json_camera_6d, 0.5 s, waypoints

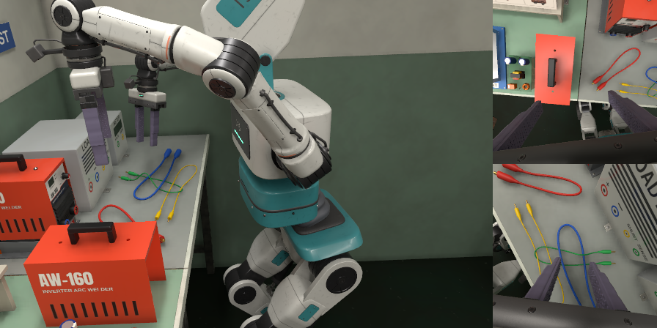R -334 -79 1357, -8 95 30, -82 -23 52, 54. L -298 -40 842, 4 89 46, -25 -43 86, 128. Base. Camera 1484, -4 -89 -46
{"right": {"position": [-0.334, -0.079, 1.357], "rotation": [-0.562, 0.205, -0.802, -0.823, -0.234, 0.517], "gripper": 0.054}, "left": {"position": [-0.298, -0.040, 0.842], "rotation": [-0.966, 0.147, -0.211, -0.254, -0.434, 0.864], "gripper": 0.128}, "base": [0.000, 0.000, 0.000]}

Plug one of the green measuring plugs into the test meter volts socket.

{"right": {"position": [-0.365, -0.057, 1.396], "rotation": [-0.939, -0.093, -0.332, -0.261, -0.436, 0.861], "gripper": 0.039}, "left": {"position": [-0.298, -0.040, 0.842], "rotation": [-0.966, 0.147, -0.211, -0.254, -0.434, 0.864], "gripper": 0.128}, "base": [0.000, 0.000, 0.000]}
